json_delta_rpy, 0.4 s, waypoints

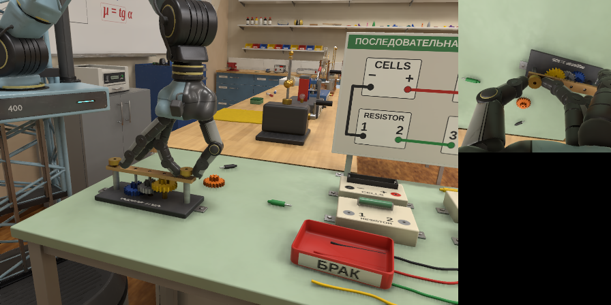R 744 64 912, -1 0 -100, -84 -54 1, 22, tips 0 -24 176, 30 120 161, 0 22 178, -30 116 164. Camera 1235 -385 1148, -62 73 -29, 76 65 3

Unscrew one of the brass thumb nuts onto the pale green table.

{"arm": {"position": {"x": 0.6, "y": -0.5, "z": 0.6}, "rotation": {"roll": 0.7, "pitch": -0.2, "yaw": 44.6}, "grip": 0.05, "thumb": {"thumb_x": 0.0, "thumb_y": 10.0, "thumb_z": -3.0}, "index": {"index_x": 0.0, "index_y": -12.9, "index_z": 8.6}, "middle": {"middle_x": 0.0, "middle_y": -14.2, "middle_z": -5.5}, "ring": {"ring_x": 0.0, "ring_y": -12.3, "ring_z": 7.9}}}
